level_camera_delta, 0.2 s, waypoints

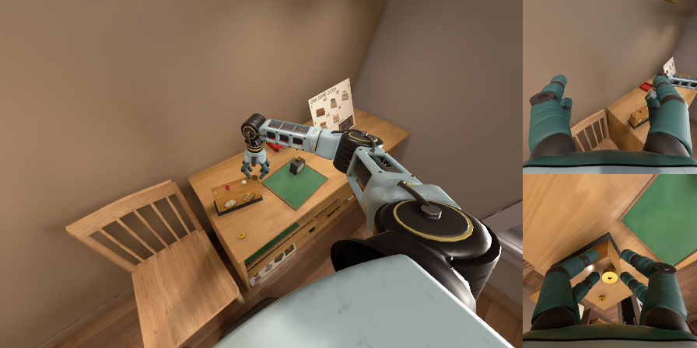R -23 541 484, -1 100 0, 100 0 -9, 29, tips 19 -23 131, 19 23 131, -19 23 131, -19 -23 131. L -375 111 132, 7 14 99, 100 1 -7, 112, tips 19 66 131, 19 -66 131, -19 -66 131, -19 66 131. Base. Head -33 48. Camera 672, 0 75 66, 100 0 0

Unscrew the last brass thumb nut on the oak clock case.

R510500496500570500501t500500500i500500500m500500500r500500500 L500500500 B500500500
